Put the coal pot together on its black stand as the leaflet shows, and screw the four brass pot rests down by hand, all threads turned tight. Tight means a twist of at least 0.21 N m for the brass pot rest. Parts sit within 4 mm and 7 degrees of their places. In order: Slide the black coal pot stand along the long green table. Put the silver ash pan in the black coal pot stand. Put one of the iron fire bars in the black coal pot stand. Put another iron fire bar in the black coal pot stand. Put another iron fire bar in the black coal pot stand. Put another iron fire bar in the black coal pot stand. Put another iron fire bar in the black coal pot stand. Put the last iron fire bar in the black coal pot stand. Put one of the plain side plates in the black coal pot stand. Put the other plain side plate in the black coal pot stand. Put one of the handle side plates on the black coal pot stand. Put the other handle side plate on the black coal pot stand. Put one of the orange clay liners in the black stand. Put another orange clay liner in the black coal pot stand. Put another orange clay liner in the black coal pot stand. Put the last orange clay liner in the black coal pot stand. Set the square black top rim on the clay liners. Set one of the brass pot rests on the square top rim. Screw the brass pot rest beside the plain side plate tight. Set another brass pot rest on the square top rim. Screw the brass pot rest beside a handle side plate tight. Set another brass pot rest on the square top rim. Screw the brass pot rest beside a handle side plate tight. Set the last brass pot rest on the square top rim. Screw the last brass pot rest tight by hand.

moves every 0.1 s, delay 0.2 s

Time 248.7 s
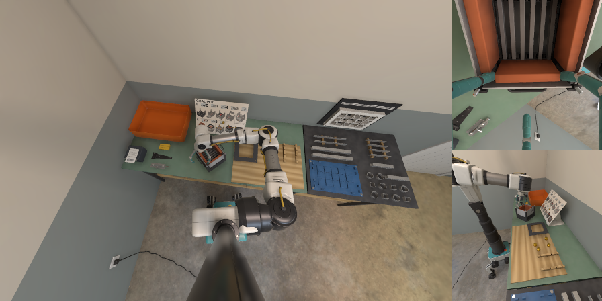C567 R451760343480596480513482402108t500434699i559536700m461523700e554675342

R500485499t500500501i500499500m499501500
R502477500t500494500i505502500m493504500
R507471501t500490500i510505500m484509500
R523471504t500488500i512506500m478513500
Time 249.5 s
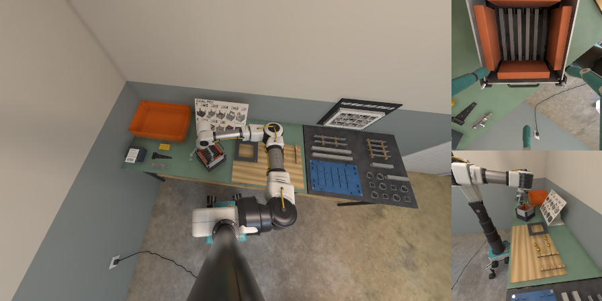C567 R460749346481596481513483402146t500420700i572542700m435538700e566668343

R572496517503499498500i496498499e560491482
R572501517503499498500e557494479
R572505518502499497500i499499500e554495477
R571509517502499497500e550498475
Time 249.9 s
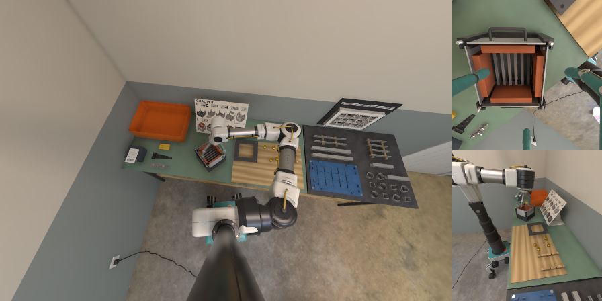C567 R482746351482597484513487402142t500423700i567539699m433539699e585664337

R570513517502499498500e548499473
R569519516503499498500
R568525516503499498500
R564532515503499498500
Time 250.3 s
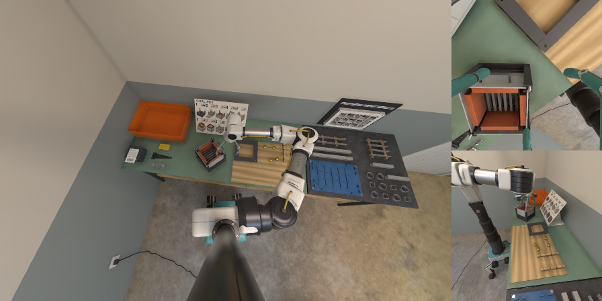C567 R505750358485598486514489402142t500423700i567539700m433539699e601663328

R558539514503499498500
R547546511502499498500
R534549508e510515488
R520542504
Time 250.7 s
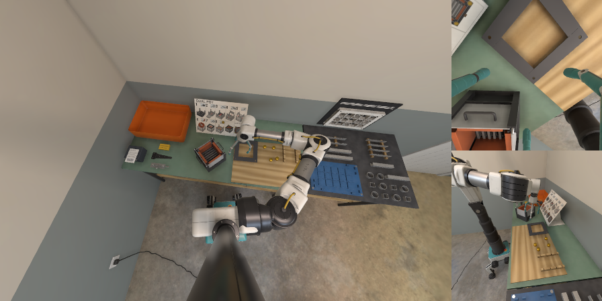C567 R526760363486598489515491402142t500423700i567539700m433539699e610667320

R510531501
R504517500
hold
hold
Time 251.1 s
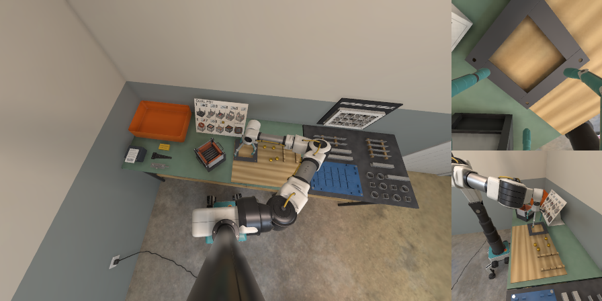C567 R533774365487599490516492402142t500423700i567539700m433539699e610671319

hold
hold
R499506499
R499513500
R499523500
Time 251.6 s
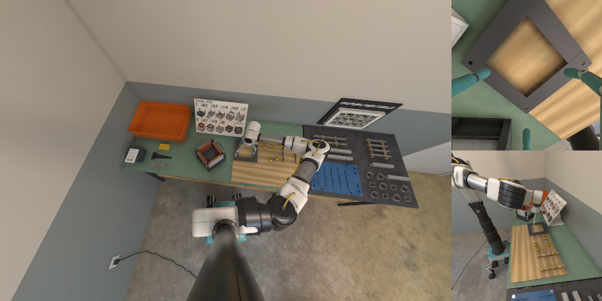C567 R533775365487599490515492402142t500423700i567539700m433539699e610672319

R499527500
R498527498
R499522499t500497500i503502500m497502500
R499515499t500491500i508504500m492504500
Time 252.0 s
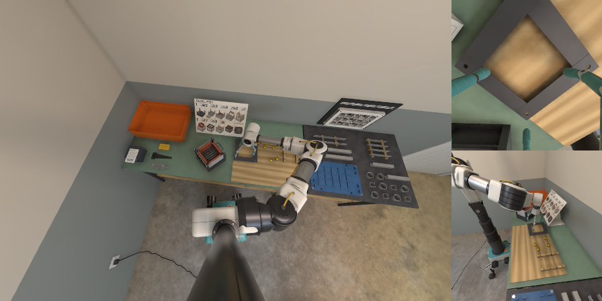C567 R533783365487599490515492402142t500423700i567539700m433539699e608676319

R499507499t500487500i512507500m488507500
Rt500486500i513507500m487507500
Rt500486499i512507499
Rt500487497i511508497
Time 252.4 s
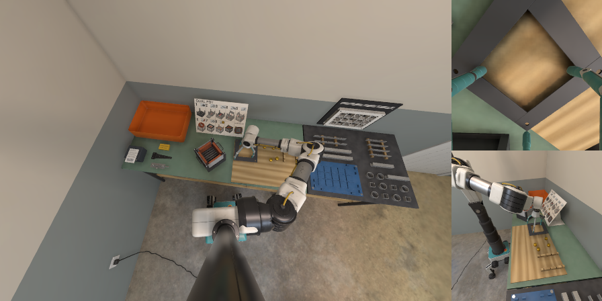C567 R533788365487599490515492402163t500413701i575543701m421545699e607678320

Rt500487496i512509496
Rt500488496i512512495
Rt500487495i513513494
Rt500486495i514514493
Rt500485494i515516491
